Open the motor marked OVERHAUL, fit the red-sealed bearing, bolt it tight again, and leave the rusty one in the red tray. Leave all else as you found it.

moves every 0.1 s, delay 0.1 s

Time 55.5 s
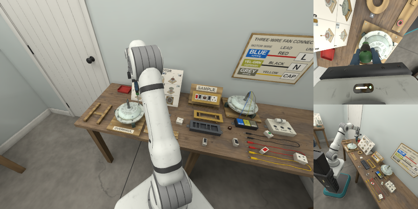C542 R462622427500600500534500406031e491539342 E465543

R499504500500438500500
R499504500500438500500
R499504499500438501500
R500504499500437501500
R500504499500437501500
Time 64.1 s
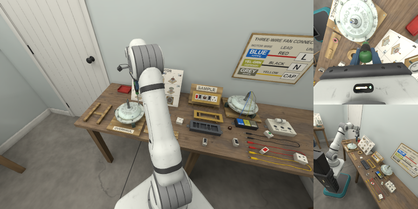C542 R462620426500600500467500594031e492538341 E465543

R499499500499561500500
R499500500499561501500
R499500500500561501500
R500500500500562500500
R500499500500562500500
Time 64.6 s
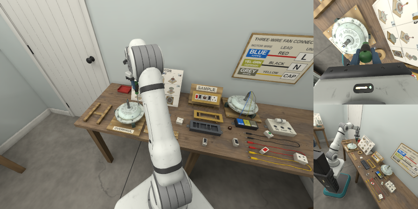C542 R462620426500600500571500571031e492538341 E465543

R499500500500561500500
R499500500500561501500
R500499501499561501500
R501499501499561501500
R500500501500561500500
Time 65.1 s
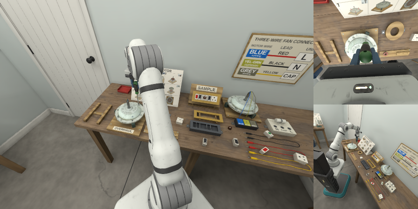C542 R462620427500600500594500467031e492538342 E465543

R500500500500561500500
R500499500500561500500
R501499501500561501500
R501499501500557500500
R501499500500537500500
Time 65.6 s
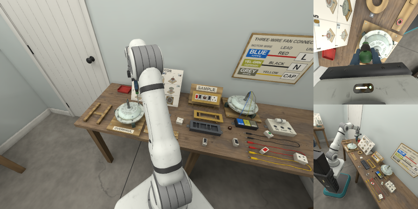C542 R462620427500600500511500401031e492539342 E465543

R500500500
hold
R500500500500500500500
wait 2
R500500499
R500501499
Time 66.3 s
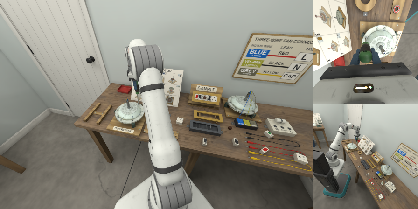C542 R462621427500600500489500401031e492539342 E465543

R500505499
R500508499500496500500
R500506499500476500500
R500505500500453500500
R499505500500441500500
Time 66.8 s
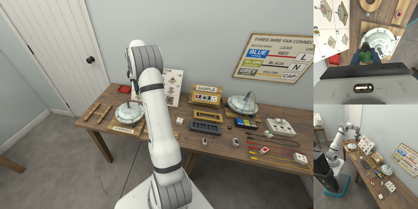C542 R462622427500600500513500401031e491539342 E465543

R499505500500438500500
R499504499500438500500
R499504499500438500500
R499504499500438500500
R500504499500438500500
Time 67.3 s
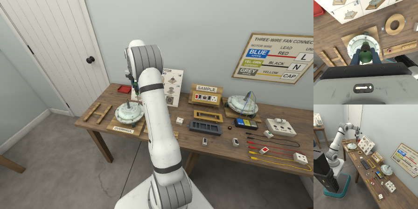C542 R462622427501600500591499458031e491539342 E465543

R500504499500438500500
R500504499499439500500
R500504499499439500500
R500504499499438500500
R500504499499438500500
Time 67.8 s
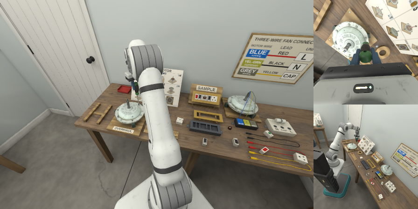C542 R462622426501600501578499563031e492538341 E465543

R500504499499438500500
R500504499499438500500
R501504499499438500500
R500504500499438500500
R500504500499438499500
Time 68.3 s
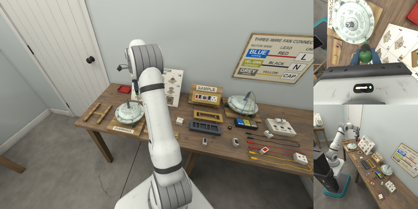C542 R462622426500600502476499597031e492538341 E465543

R500504500499438499500
R501504500499439499500
R501504500499439499500
R500504500499442499500
R500504500499463499500
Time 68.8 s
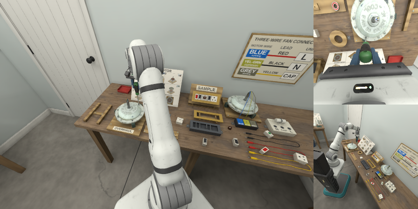C542 R462622427500600501401500511031e492538342 E465543

R500504500499486500500
hold
hold
R500499499
R500495499499504500500
R501494499499524500500
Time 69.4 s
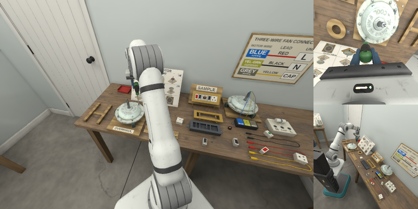C542 R462622427500600500401500489031e492538342 E465543

R501496499500547500500
R500499499500559500500
R499500499500561500500
R500499499500561500500
R500499499499561500500
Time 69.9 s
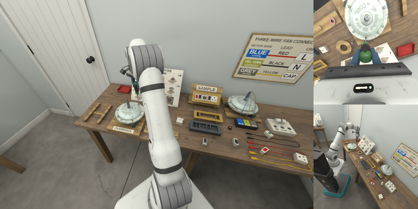C542 R462620426500600500422500563031e492538341 E465543

R500500499499561500500
R499500500500561500500
R499500500500561500500
R499499499500561501500
R500500500500561501500
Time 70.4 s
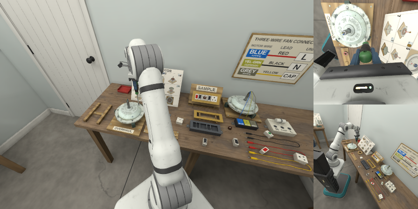C542 R462620426501600500523500597031e492538341 E465543

R500500500500561500500
R499500500499561500500
R499500500499561501500
R500500501500561501500
R500499501500561500500
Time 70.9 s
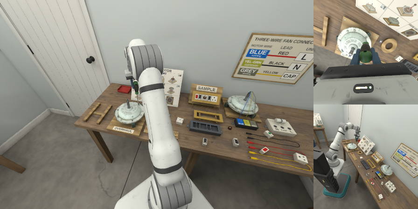C542 R462621426500600499598500522031e492538341 E465543

R500499500500561500500
R500500500500561500500
R501500501500562501500
R500500501500562501500
R501500501500561500500
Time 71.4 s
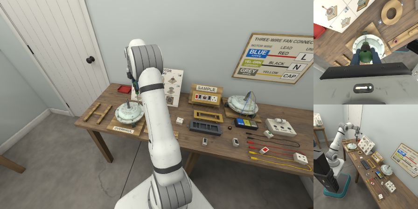C542 R462621427500600500562500421031e492538342 E465543

R501500500500557500500
R500504500500536500500
R500507500500509500500
R500506499500477500500
R500505500500453500500
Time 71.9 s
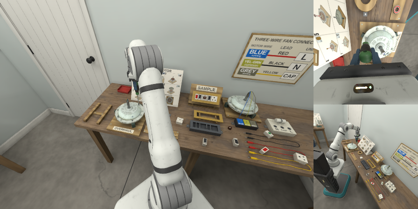C542 R462622427500600500492500400031e492539342 E465543

R499505500500441500500
R499504499500438500500
R499504499500438500500
R499504499500438500500
R499504499500438500500
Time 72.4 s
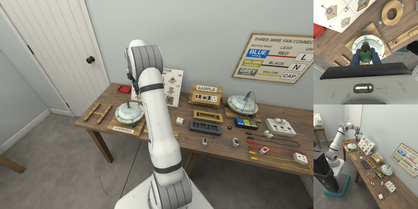C542 R462622427500600500579500438031e491539342 E465543

R499504499500437500500
R500504499500437500500
R500504499499438500500
R500504499499438500500
R500504499499438500500
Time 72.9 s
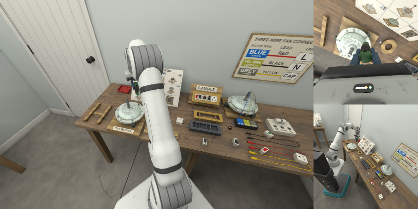C542 R462622426501600501590499544031e491538341 E465543

R500504499499438500500
R500504499499438500500
R500504500499437500500
R500504500499437500500
R500504500499438500500
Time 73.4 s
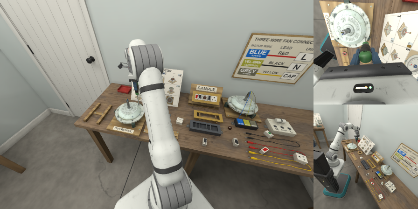C542 R462622426500600501499499600031e492538341 E465543

R500504500499438500500
R500504500499438499500
R500504500499438499500
R500504500499438499500
R500504500499442500500
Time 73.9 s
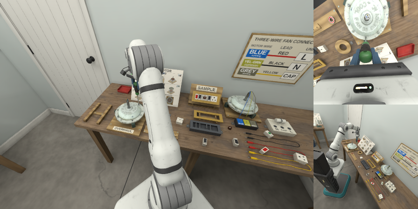C542 R462622427500600501409500542031e492538342 E465543

R501504499500462500500
hold
hold
R500504500499499499500
hold
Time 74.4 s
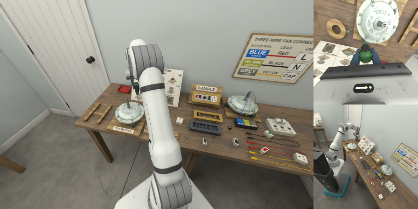C542 R462622427499600501401499489031e492538341 E465543

R500503500
R500499500
R500494500499504500500
R500494499499524500500
R501496499500547500500
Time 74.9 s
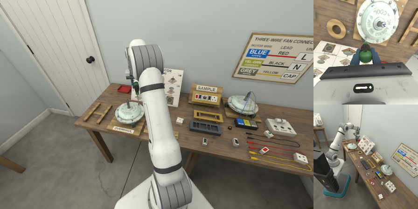C542 R462621427500600500400500490031e492538341 E465543

R501499499500559500500
R500500499500561500500
R500500499499561500500
R499500499499561500500
R499500499500561500500
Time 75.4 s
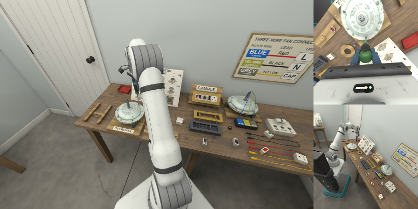C542 R462620426500600500438500578031e492538341 E465543

R499499499500561500500
R500499500500561501500
R500500500500561501500
R500500500500561500500
R499499500500561500500
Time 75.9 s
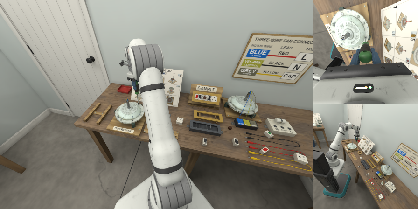C542 R462620426500600500533500594031e492538341 E465543

R499500500500561501500
R499500500499561501500
R500500500499562501500
R500500501500562500500
R500500501500561500500
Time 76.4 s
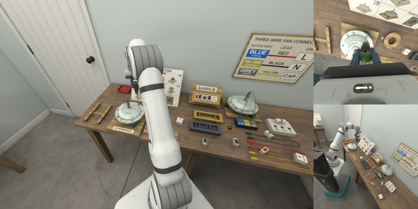C542 R462620426500600500600500499031e492538341 E465543

R500499501500561500500
R500500501500561501500
R501500500500561501500
R501499500500561500500
R501500500500557500500
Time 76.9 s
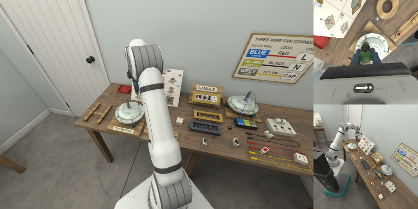C542 R462621427500600500543500410031e492538342 E465543

R500504500500536500500
R500507500500510500500
R500506500500478500500
R500505500500452500500
R499504500500440500500
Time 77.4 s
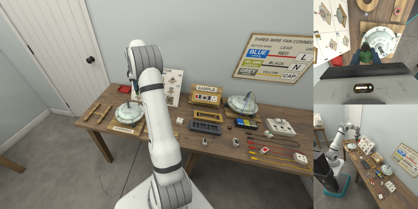C542 R462621427500600500495500400031e492539342 E465543

R499504499500438500500
R499504499500438500500
R499504499500438500500
R499504499500438500500
R499504499500438500500
